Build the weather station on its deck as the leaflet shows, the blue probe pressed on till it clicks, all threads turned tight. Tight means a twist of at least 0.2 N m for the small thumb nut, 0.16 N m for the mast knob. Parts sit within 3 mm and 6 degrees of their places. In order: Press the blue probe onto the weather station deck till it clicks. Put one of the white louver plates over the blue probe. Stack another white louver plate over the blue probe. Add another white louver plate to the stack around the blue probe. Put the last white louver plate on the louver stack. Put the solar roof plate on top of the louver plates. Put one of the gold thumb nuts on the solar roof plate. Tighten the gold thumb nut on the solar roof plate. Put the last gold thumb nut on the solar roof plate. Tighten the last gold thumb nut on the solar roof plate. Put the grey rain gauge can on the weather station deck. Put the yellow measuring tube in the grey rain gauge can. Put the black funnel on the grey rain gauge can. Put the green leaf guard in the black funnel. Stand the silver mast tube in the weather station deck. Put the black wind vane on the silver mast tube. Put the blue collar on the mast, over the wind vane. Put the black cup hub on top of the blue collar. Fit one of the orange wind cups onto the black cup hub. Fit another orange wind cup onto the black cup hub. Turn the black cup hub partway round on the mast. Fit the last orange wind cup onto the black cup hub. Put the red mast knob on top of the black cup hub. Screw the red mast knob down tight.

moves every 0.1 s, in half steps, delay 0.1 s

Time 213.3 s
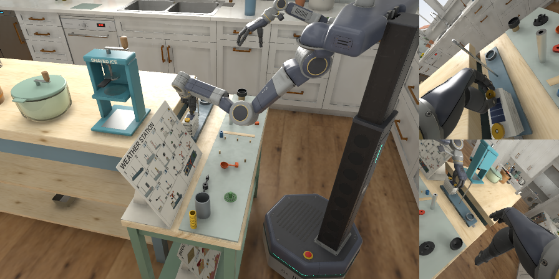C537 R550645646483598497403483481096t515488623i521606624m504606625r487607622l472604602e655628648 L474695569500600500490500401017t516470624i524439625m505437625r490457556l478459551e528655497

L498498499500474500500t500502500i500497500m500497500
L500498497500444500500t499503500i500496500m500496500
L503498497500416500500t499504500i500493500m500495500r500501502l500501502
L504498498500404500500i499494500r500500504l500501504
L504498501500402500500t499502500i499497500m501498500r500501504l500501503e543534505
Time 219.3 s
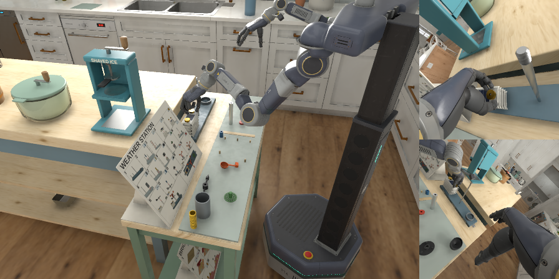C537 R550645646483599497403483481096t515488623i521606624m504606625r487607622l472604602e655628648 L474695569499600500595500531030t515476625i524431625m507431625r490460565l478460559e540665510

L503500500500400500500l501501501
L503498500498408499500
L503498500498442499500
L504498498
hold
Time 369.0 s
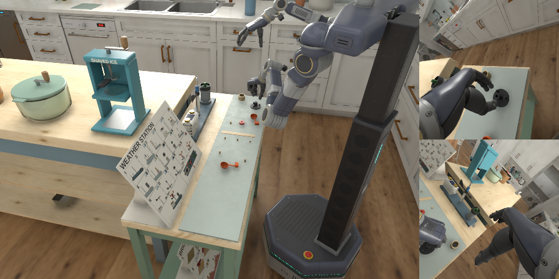C537 R550645647483598497403483481096t515488623i521606624m504606625r487607622l472604602e655628647 L559704618500600500549500413030t515476625i523431626m506431625r490460566l478461559e562674519

hold
hold
L503500497
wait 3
L497508500500508500500
L494520500500516500500
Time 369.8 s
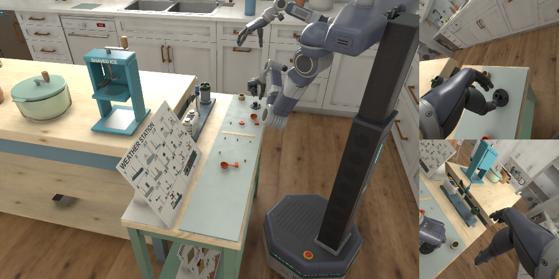C537 R550645647483598497403483481096t515488623i521606624m504606625r487607622l472604602e655628647 L560704618500600500549500413030t515476625i523431626m506431625r490460566l478461559e563674519

L494526498500518500500
L496528499501514498500
L498532499500508500500
L500532497
L500520497
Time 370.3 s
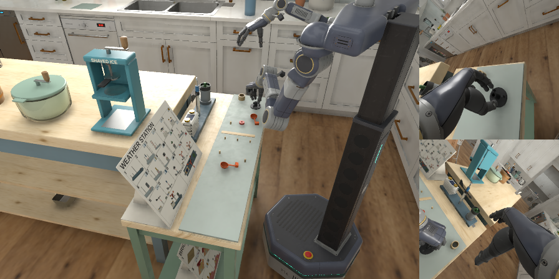C537 R550645646483598497403483481096t515488623i521606624m504606625r487607622l472604602e655628647 L558711618500600500538500407030t515476625i523431626m506431625r490460566l478461559e563675516

hold
hold
hold
Lt500491500i500510500m500509500
Lt500497499i500502499m500501499
Lt500492498i500505498m500504498r500500499l501500499
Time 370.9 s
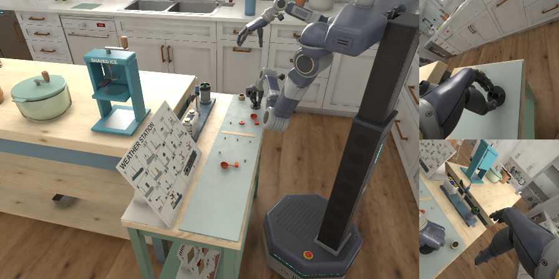C537 R550645646483598497403483481096t515488623i521606624m504606625r487607622l472604602e655628647 L558714618500600500537500407026t515474625i523433626m506433626r490460566l478461559e563675516

Lt500496500i500506500m500505500r500500501l501500500
Lt500498501i500503501m500503501r500500501
Lt500499501i500503501m500503501l500500501
hold
Lt500494498i500505498m500504498r500500499l500500499
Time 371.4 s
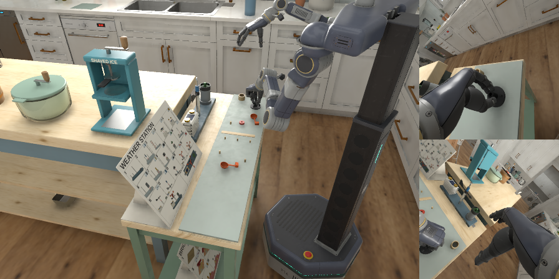C537 R550645647483598497403483481096t515488623i521606624m504606625r487607622l472604602e655628647 L558714618500600500538500407014t515468625i523439626m506439625r490460566l479461559e563675516

Lt500492497i499506498r500500497l500500497
Lt500494498i499504499l501500497
Lt501493498i499504499r500500497l501500497
Lt501492498m499504499r500500497
Lt501491498i499505498r500500497l500500498
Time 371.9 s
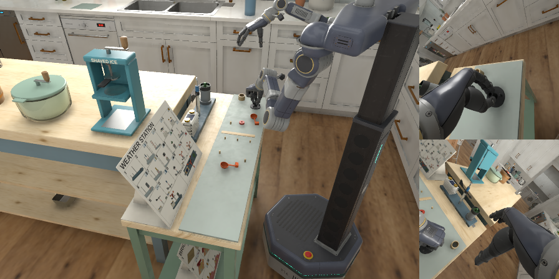C537 R550645647483598497403483481096t515488623i521606624m504606625r487607622l472604602e655628647 L558714618500600500538500407010t515466624i523442626m507440624r490460563l479461557e563675516

Lr500500497l500500498
Lt501490497i499506498r500500497l500499498
L494482495m500505498l500499498
L481452491r500499498l500499498e482494503
L459430486501502498500t501490497l500499498e473490503
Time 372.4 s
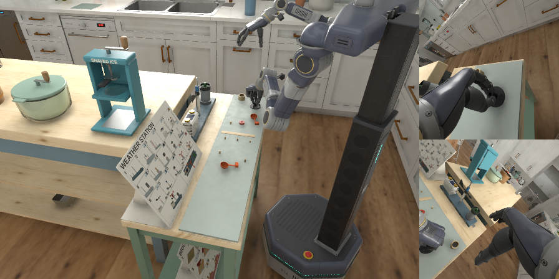C537 R550645647483598497403483481096t515488623i521606624m504606625r487607622l472604602e655628647 L558713618500600500537500407009t515466624i523442625m506441625r490460559l479460553e563675516

L437426478i499507498r500499498e472490499
L423426473500504500500t501489497r499499499l500499499e469488499
L419428472t501488496e462484501
L419426472500504500500m500506498r500498499
L419426472500504500500
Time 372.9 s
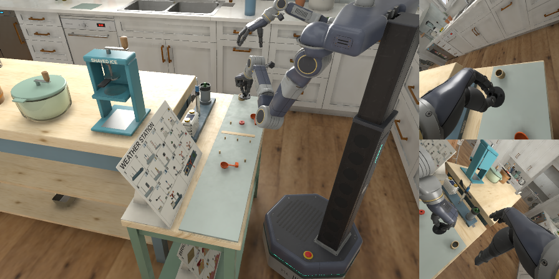C537 R550645646483598497403483481096t515488623i521606624m504606625r487607622l472604602e655628647 L541694613500600500535500406009t515465624i524442625m506441625r490459557l478459551e555672516

L420426473500504500500t501488496
L420428473500504500500i499507497
L421428472
L420426470500502500500
L419426472500504500500
